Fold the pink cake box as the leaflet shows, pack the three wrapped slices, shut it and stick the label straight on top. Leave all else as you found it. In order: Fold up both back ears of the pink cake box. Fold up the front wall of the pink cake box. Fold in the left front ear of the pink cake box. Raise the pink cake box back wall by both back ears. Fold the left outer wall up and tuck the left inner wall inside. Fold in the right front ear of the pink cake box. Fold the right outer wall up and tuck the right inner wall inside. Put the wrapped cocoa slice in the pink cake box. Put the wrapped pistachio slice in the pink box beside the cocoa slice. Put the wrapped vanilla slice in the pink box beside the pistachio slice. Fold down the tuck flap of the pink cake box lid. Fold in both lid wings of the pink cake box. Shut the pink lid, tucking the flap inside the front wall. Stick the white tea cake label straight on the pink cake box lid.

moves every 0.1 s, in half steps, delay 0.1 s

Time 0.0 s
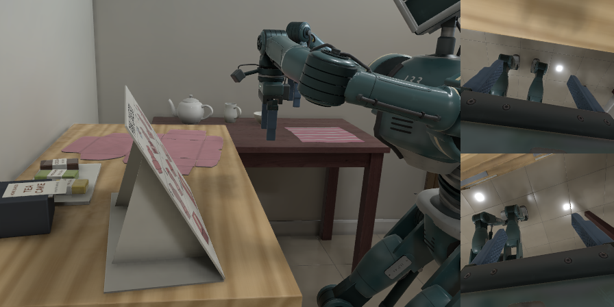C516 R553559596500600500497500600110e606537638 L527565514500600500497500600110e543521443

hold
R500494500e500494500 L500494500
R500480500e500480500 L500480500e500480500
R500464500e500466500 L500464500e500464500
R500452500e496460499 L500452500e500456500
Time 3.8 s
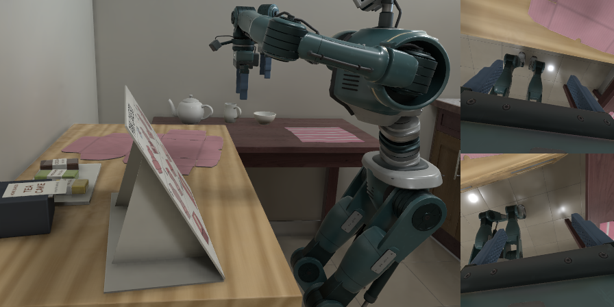C516 R533544655500600500492500600110e584523699 L510550572500600500492500600110e530507501

B508461504
B508462503
B507463503
B507464503
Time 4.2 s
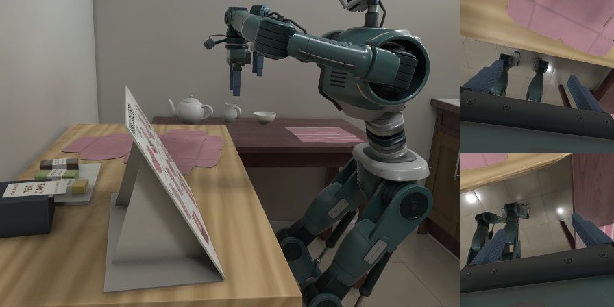C516 R527544670500600500491500600110e578523715 L505550587500600500491500600110e526507517

B507466504
B507468503
B506469503
B506471503
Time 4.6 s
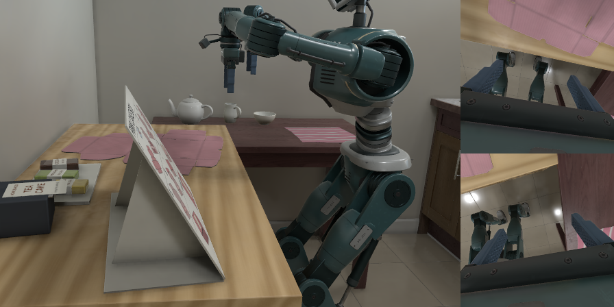C516 R522544685500600500490500600110e571523732 L501550602500600500490500600110e522507533

B506474503
B505476502
B504479502
B504481502
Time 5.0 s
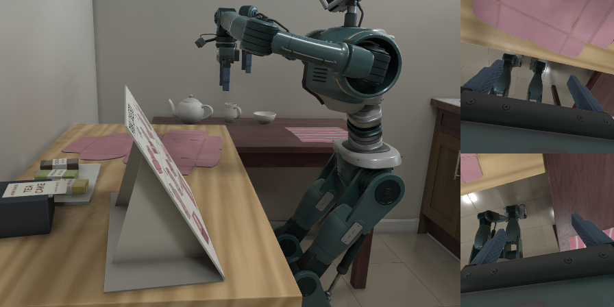C516 R517544696500600500489500599110e567523742 L497550612500600500490500599110e519507543

B503484502
B503487501
B502490501
B501493501
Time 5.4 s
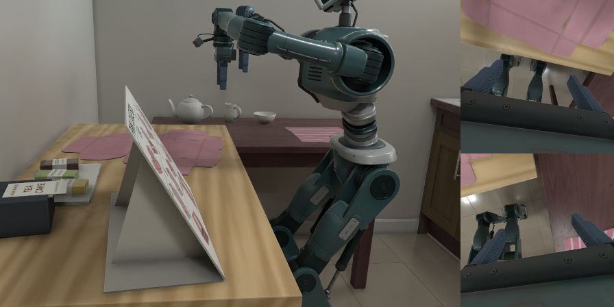C516 R515544702500600500489500599110e565523748 L495550618500600500489500599110e517507548

hold
hold
hold
hold
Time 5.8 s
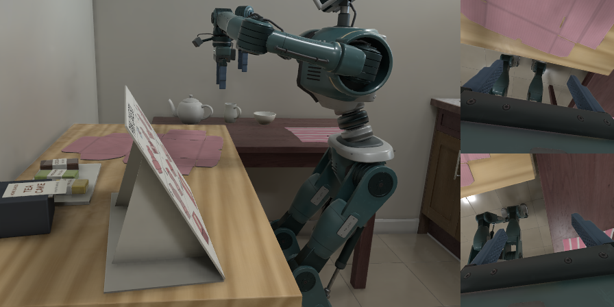C516 R515544702500600500489500599110e564523749 L495550619500600500489500599110e517507549

hold
R484522475485538503474 L472518445516460499474
R468544450469574507500 L447536390534422499500
R462550435462590503500 L446546359545404494500
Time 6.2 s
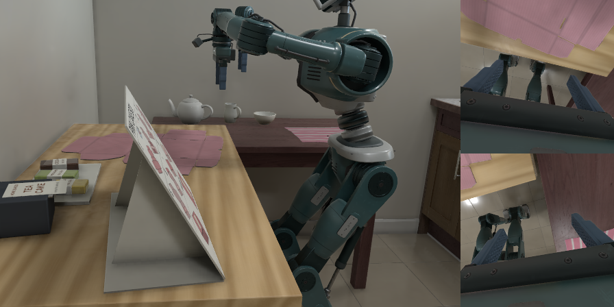C516 R514546701499600496499504600110e565522749 L493551616500600504479496598105e518508544

R464546439458592498500 L465544366546406490500
R469542445452590493500 L485540382547410486500
R470536444449588488500 L499536390549412483500
R472526442445584483500 L511528402552414479500
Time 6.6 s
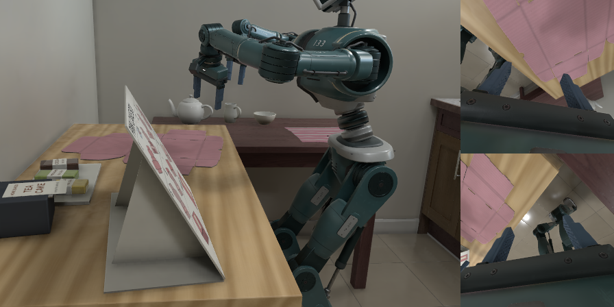C516 R506556688489595470560530574084e571519750 L485561588493593535422473556084e533522509

R472520442440582479500 L518522412556418477500e625530408
R471510447436578475500 L523512429558422477500
R468502450432574470500 L523502434561424477500
R463492456431572469500 L520490442564426476500
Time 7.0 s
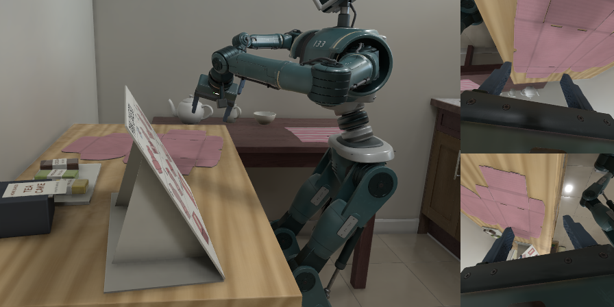C516 R500561676477579443593536511084e576515750 L489565570477576561403478490084e559530489

R460486464430570466500 L514482443566428478500
R455478473429566465500 L509474443566430478500
R450476483427564463500 L501468440564430479500
R441478497427564463500 L492466435565430482500
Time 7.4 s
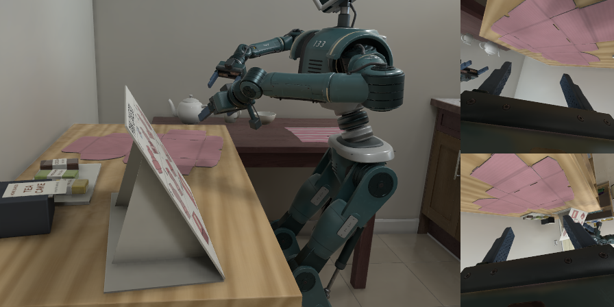C516 R491557668456549424585494447084e576515750 L493561556447546571427518434084e589528481

R439480506431560464500 L487468432562434482500
R453488512450546473500 L487480445545452487500
R469494511470530484500 L490490464529470492500
R477496510479520488500 L492494474519478495500
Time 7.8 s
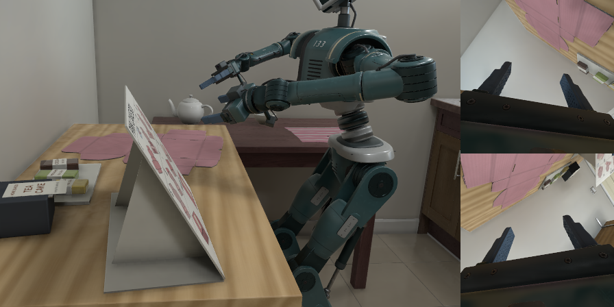C516 R480554669436529429554451432084e574519750 L491556544423528558462553424084e599524481

R480498510480518490500 L494492475518480494500
R480498510480518490500 L494494475518480494500
R480498510479520488500 L493494477518480494500
R480498510479520488500 L493494477519480495500
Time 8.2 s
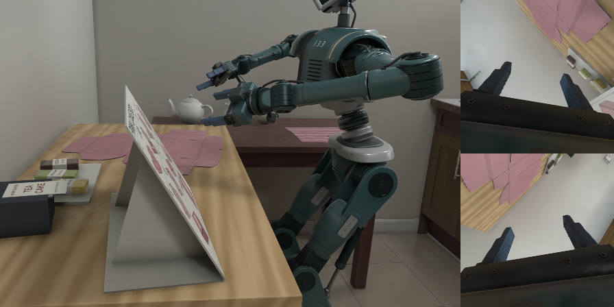C516 R476554671430525433542438433084e574521750 L490554539417525550475563427084e601523482

R481502511481518488500 L494496475518482494500
R483504512481516488500 L494498475516482495500
R482506514481518488500 L494500475516482495500
R482504514482518491500 L494500478518482494500
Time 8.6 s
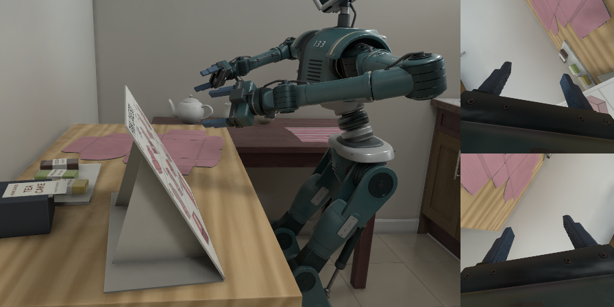C516 R471554673423523440524424439084e572524750 L488554533411523540489574434084e603523482

R483504512482518491500 L493502477518482494500
R483504512481516488500 L493500477518482494500
R482508514480518484500 L492500474521478493500
R469520524464534475500 L490508457535464487500
